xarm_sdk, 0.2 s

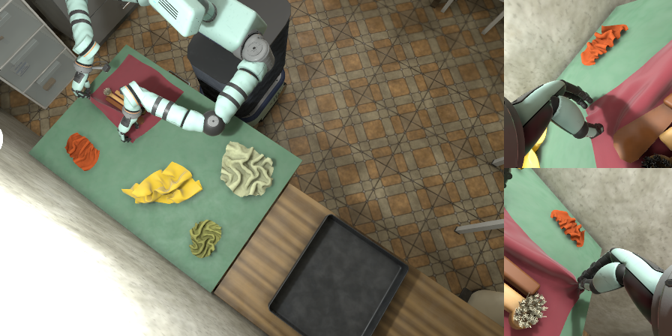R 649 -268 46, 18 0 -98, 98 1 18, 0, tips 11 33 105, 18 38 104, 3 41 107. L 662 -36 23, 0 0 -100, -100 -1 0, 41, tips 11 -12 104, 18 -66 106, 3 -66 105. Base. Camera 755 624 1245, -19 -15 -97, -58 82 -1
right.set_servo_cartesian([649.4, -268.4, 46.2, 169.9, 0.0, 90.5])
right.set_gripper_position(0)
right.move_thumb(11.1, 32.9, 104.8)
right.move_index(17.7, 37.8, 104.0)
right.move_middle(2.9, 40.6, 106.5)
left.set_servo_cartesian([661.9, -35.6, 22.9, 180.0, 0.2, -89.5])
left.set_gripper_position(434)
left.move_thumb(11.0, -12.4, 103.6)
left.move_index(18.5, -66.2, 105.9)
left.move_middle(2.8, -66.0, 105.5)
base.move(0.0, 0.0, 0.0)

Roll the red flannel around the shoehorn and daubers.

right.set_servo_cartesian([649.5, -268.4, 46.1, 169.9, 0.0, 90.5])
right.move_thumb(17.5, 67.9, 84.5)
right.move_index(14.8, 18.6, 92.6)
right.move_middle(4.4, 26.6, 97.6)
left.set_servo_cartesian([662.3, -35.9, 14.1, 180.1, -0.1, -89.4])
left.move_thumb(12.5, -12.4, 104.6)
left.move_index(18.4, -66.3, 105.9)
left.move_middle(2.8, -65.8, 105.2)
